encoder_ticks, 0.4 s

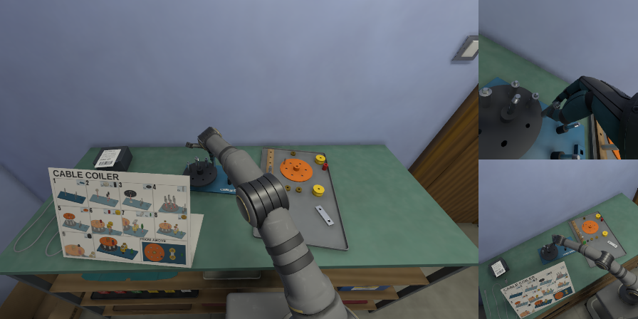R joints -29 52 -4 54 -23 42 60, 652 255 111, 5 16 -99, 96 -28 0, 3, tips 13 28 104, 13 50 105, 5 37 53. Torso joints 517. Base. Camera 23 158 675, 74 -1 -68, -2 -100 0
1719,2645,1999,2665,1788,2524,2728,3,13,28,104,13,50,105,5,37,53,517,0,0,2048

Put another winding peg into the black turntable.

1711,2608,2018,2759,1782,2448,2699,0,14,39,101,15,39,102,5,37,53,517,0,0,2048
